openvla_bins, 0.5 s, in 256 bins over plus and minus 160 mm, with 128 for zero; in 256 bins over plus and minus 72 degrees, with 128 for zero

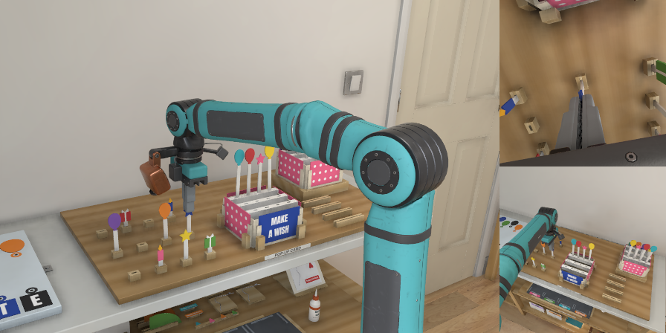R -150 97 1298, -4 94 34, 53 31 -79, 2. Base. Camera 654, 4 -94 -35

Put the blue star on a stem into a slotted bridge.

181 66 104 128 128 128 0 128 128 128
